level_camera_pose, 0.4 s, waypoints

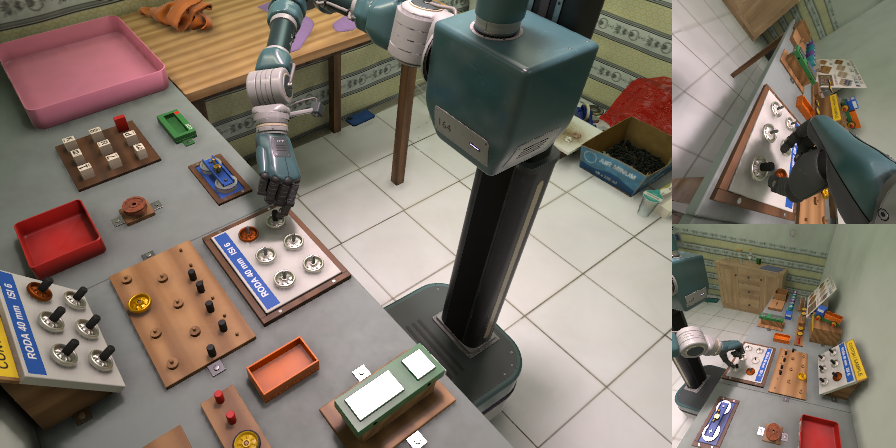R -120 697 734, -28 93 -22, 45 -7 -89, 23, tips 15 20 125, 15 71 126, 7 44 69, -10 41 61, -21 39 57. Base. Camera 765, 0 71 70, 100 0 0
R470674434472593478545493411023t500500500i500500500m500500500r500500500l500500500 B500500500

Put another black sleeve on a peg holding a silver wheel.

R462668418473593477550493414021t500501500i500501500m500500505r500500503l500500502
